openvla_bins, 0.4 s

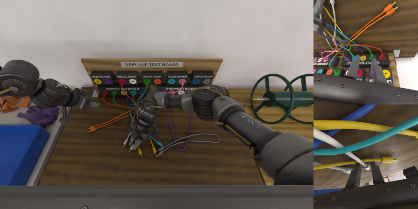R -123 216 715, -39 84 38, 76 53 -38, 25. L -296 -5 628, 22 14 97, -90 -35 25, 28. Base. Head 0 54. Camera 723, 0 -58 -81

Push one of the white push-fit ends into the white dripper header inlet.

128 128 128 128 128 128 57 128 128 128 128 128 128 66 128 128 128 128 128
